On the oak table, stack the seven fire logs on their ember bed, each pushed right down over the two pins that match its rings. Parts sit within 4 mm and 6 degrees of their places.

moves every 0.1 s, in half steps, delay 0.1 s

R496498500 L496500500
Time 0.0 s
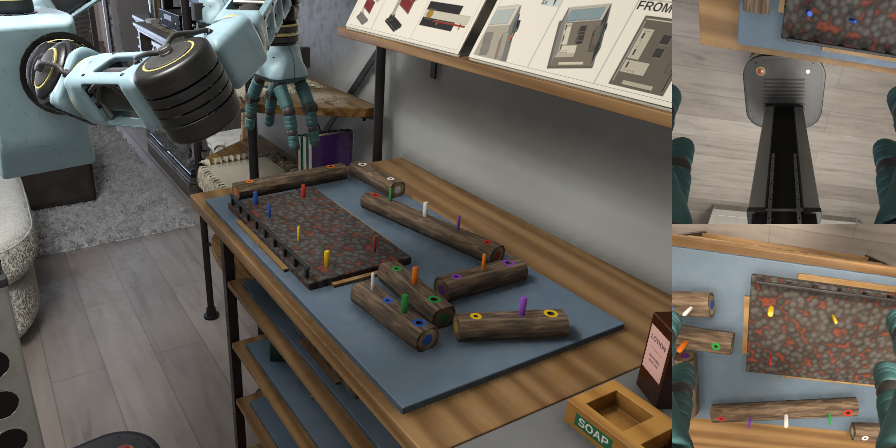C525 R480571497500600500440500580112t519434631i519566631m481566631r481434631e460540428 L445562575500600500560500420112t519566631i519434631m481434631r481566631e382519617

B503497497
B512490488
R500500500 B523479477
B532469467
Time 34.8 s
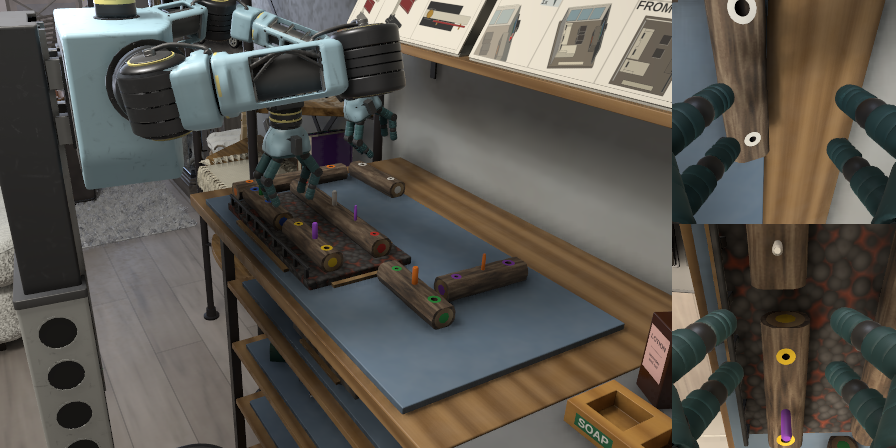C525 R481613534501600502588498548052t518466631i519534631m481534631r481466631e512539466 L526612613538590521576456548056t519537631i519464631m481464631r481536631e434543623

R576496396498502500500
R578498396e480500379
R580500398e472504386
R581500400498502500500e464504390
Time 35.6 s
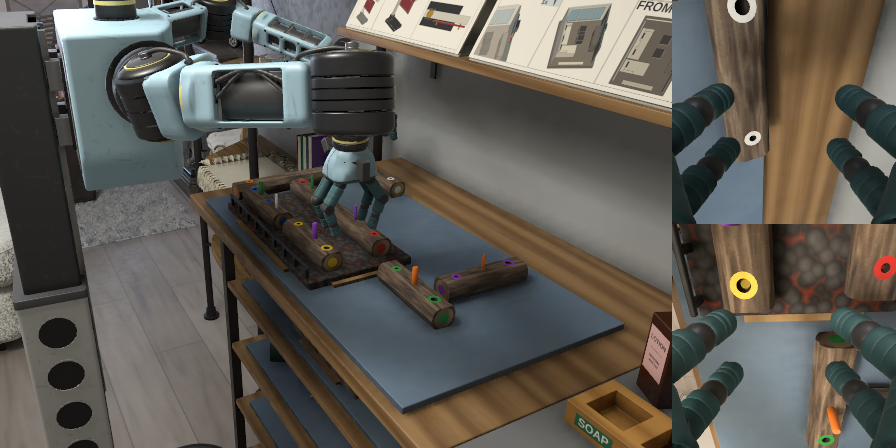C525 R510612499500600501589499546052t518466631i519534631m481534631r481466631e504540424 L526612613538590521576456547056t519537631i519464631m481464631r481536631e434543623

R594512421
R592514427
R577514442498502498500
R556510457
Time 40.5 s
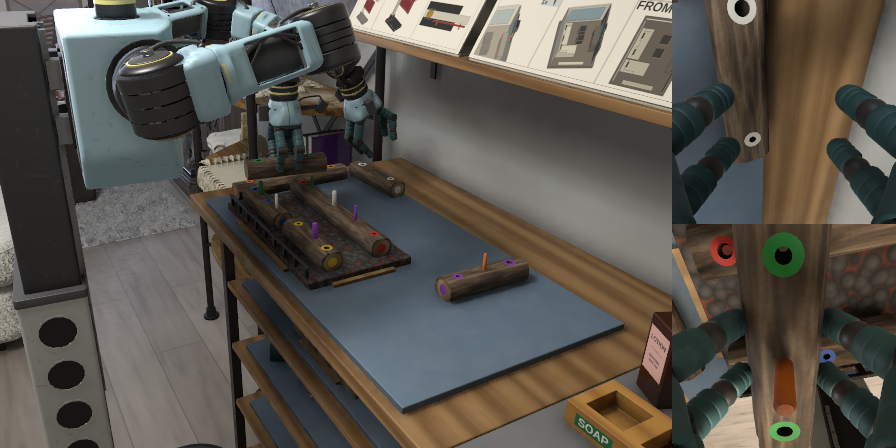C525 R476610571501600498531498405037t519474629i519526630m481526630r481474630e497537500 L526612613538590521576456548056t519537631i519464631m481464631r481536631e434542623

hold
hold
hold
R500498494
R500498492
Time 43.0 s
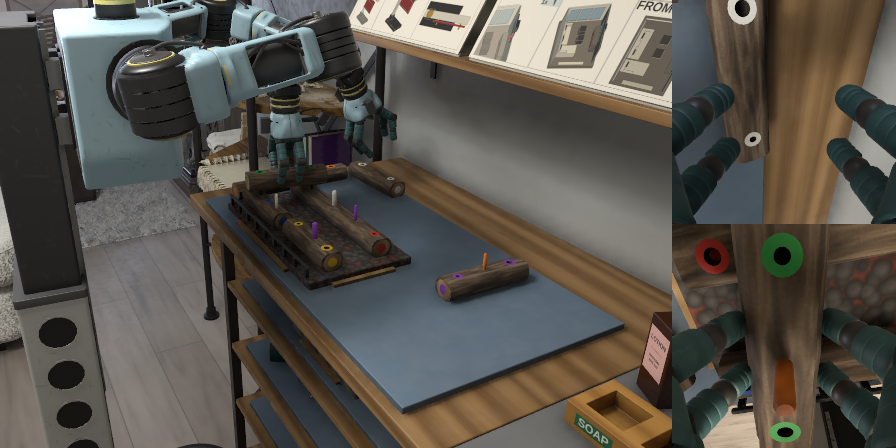C525 R477617570500600498532498405037t518473629i519526630m481526630r481474630e497540500 L526612613538590521576456548056t519537631i519464631m481464631r481536631e434542623

R498528498
R498522498
R498510496
R498504496
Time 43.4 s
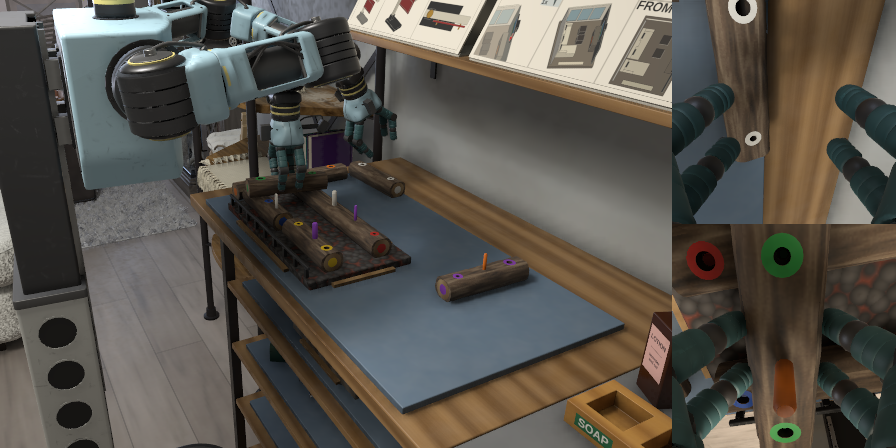C525 R477620570500600498531499405037t518473629i519526630m481526630r481474630e497542501 L526612613539590521576456547056t519537631i519464631m481464631r481536631e434542623

Rt501533485i500452470m500452470
hold
hold
Rt500526491i500461481m500461481r500539481 L498506498498500504500i500499500m500499500r500501500
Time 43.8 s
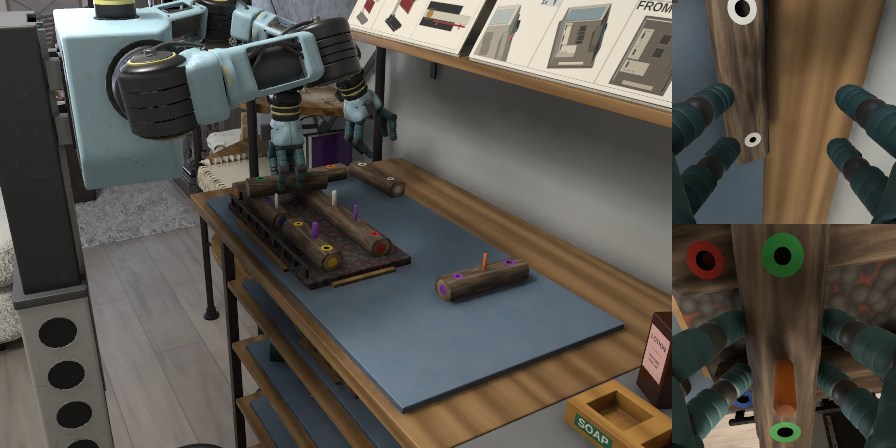C525 R477620570500600498532499405037t518473629i519526630m481526630r481474630e497542501 L526612613538590521576456548056t519537631i519464631m481464631r481536631e434542623

R498502498t500509498i500485496m500485496r500515496 L500518498495500512500
Rt500499500i500501500m500501500r500499500 L500534498491500520500
R498500498t500497500i500503500m500503500r500497500 L502546498487500527500r500501500
Rt500496500i500504500m500504500r500496500 L502556498482500531500
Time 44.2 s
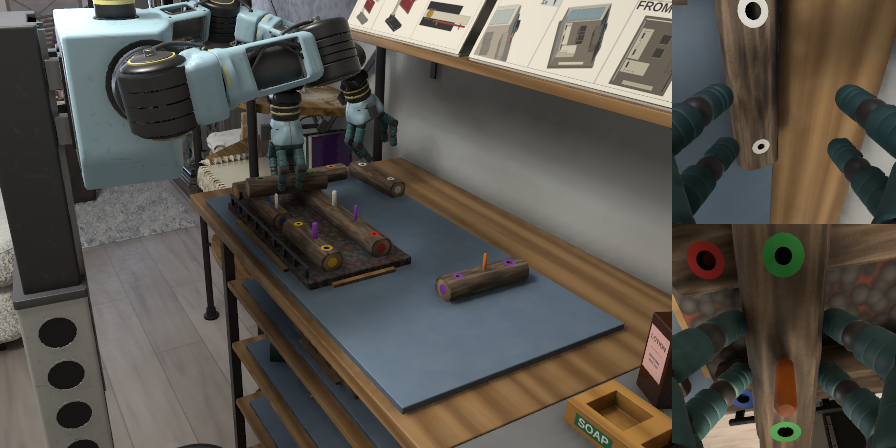C525 R476620570500600498532498405040t518472630i519529631m481529630r481472630e497542501 L526616613531593517580464549057t519537631i519464631m481464631r481536631e436544622

Rt500497500r500497500 L502558498482498533500
L502556498482500533500
R498498496t500498500i500502500m500502500r500497500 L500552496484500531500
Rt500498501i500502500m500502500 L500542496487500525500
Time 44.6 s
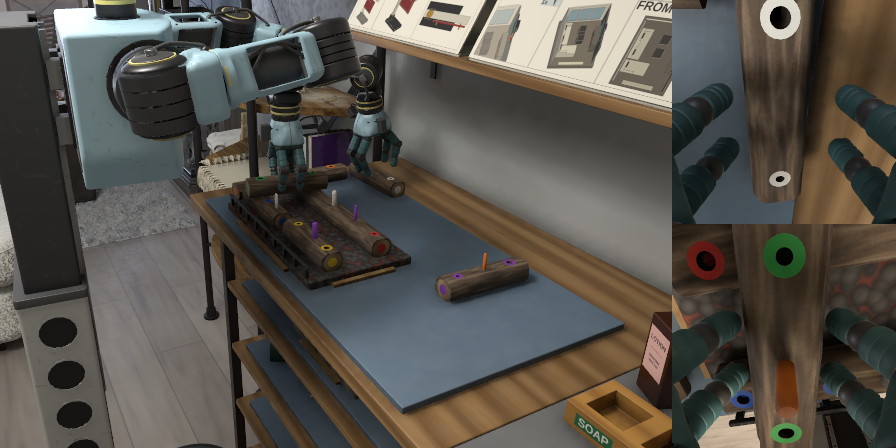C525 R476620570500600498532498405047t518469630i519531630m481531630r481469630e497542501 L527627614511599506584487552057t519537631i519463631m481463631r481537631e445551615

Rt500498501i500502500 L498530496491500518500
Rm500502501r500498501 L498514498495500510500
Rt500499501i500502501
hold
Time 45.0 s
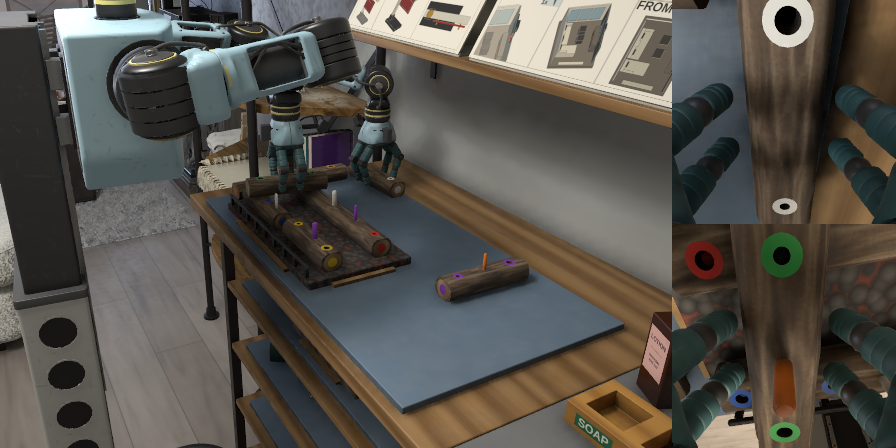C525 R477620570500600498532498405051t518466631i519533630m481534631r481466631e497542501 L526632613500600500585500552057t519537631i519463631m481463631r481537631e452557607

hold
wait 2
L498498494
hold
hold
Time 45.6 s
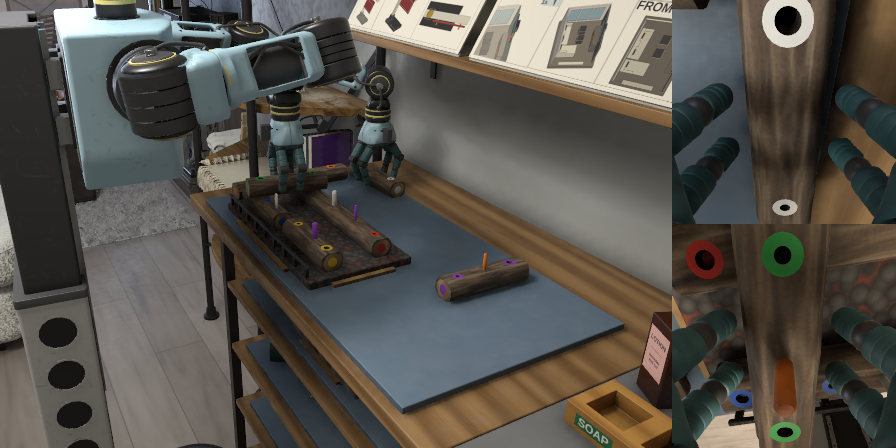C525 R476620570500600498532498405053t518466631i519535631m481534631r481466631e497542501 L527632613500600500585500552057t519537631i519463631m481463631r481537631e452557606

hold
R500480498 Lt500494500i500506500m500506500r500494500
R500456498 L496500496t500488500i500512500m500512500r500488500
R506424492 L496502496t500488500i500512500m500512500r500488500
R515404485 L496498496t500496499i500506499m500506499r500494499
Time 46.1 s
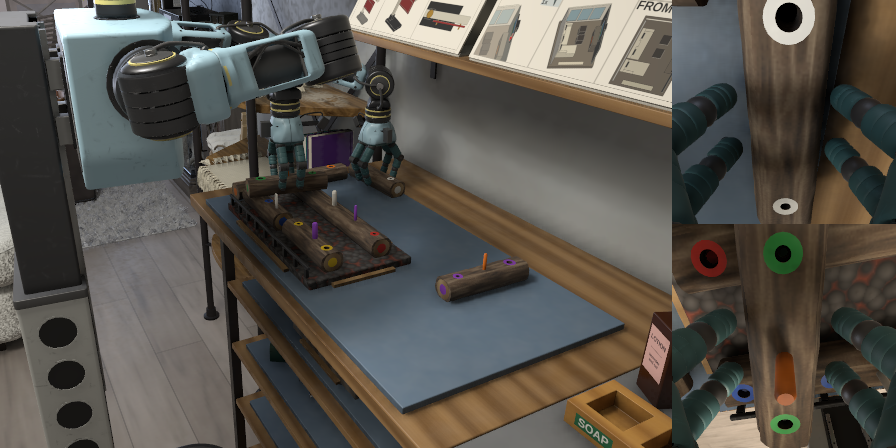C525 R477617570500600498532498405053t518466631i519535631m481534631r481466631e497541500 L527632613500600500585500552047t519531631i519468631m481468631r481532631e452557606

R538404464500498500500 L496484496502500496500t500487496i500522493m500521493r500479493
R559422443500496500500 L494464492505504490500t500474489i500540480m500539481r500461481
R580450424500496500500 L483442475507520484500t500466484i500549470m500548470r500452470
R591472413500496500500e541482408 L470428456511538483500r500453471
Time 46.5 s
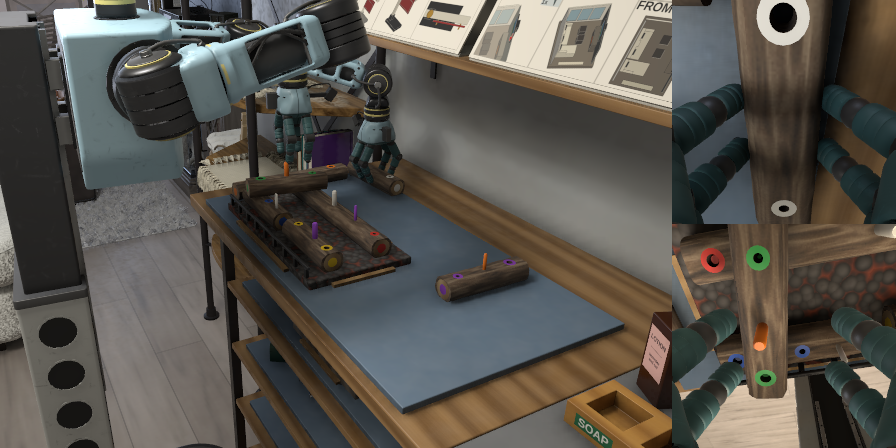C525 R482601565500600499533499406053t518466631i519535631m481534631r481466631e501533493 L526630612502600501585497552038t519527630i519473631m481473631r481527631e451555609

R595486409498496500500e537490406 L457422436515554483500t500468485
R597492407498496500500e531496408 L450424425517562485500t500469485
R597496409498496500500 L448432419519568489500
R599500409500496500500 L448442417518570495500
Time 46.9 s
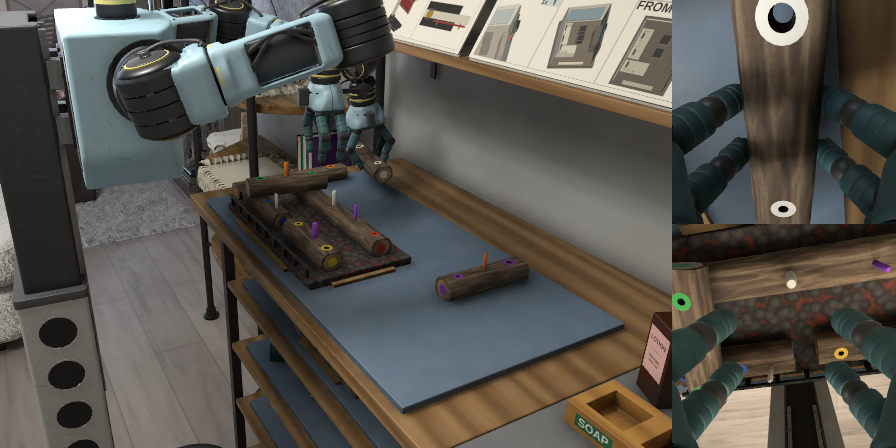C525 R499597551500600499535499406053t518466631i519535631m481534631r481466631e508530476 L521618604514599508595484526037t519526630i519473631m481473631r481526630e440545619

R599502409500494500500 L448452417516572501500e486464505
R599504409 L446462415516572507500e492466500
R595508409498494498500 L446470417513572511500
R593514411 L448478417511572513500
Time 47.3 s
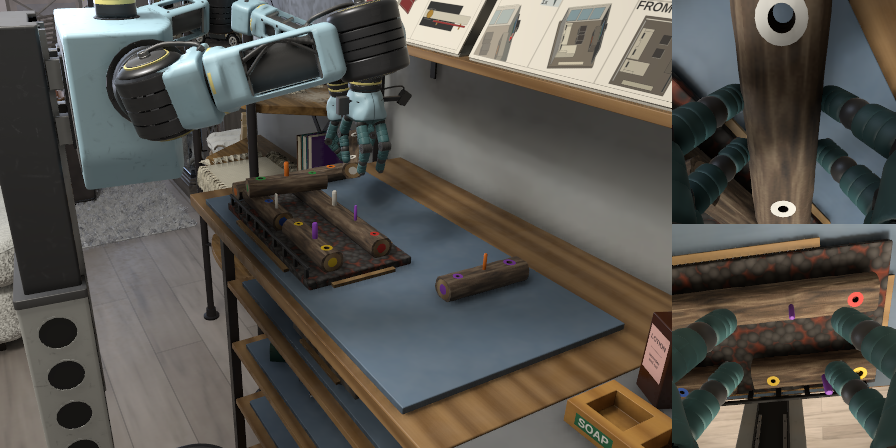C525 R517598535500600499538500408053t518466631i519535631m481534631r481466631e511532459 L512609589520597511597482482036t519526629i519473631m481473631r481526630e436538621

R593520411500496498500 L448484419509572517500
R595526413500496500500 L448492419507572518500
R593532413500496500500e497520452 L450496419503572520500
R593538415500494498500e498518466 L450496419501570520500
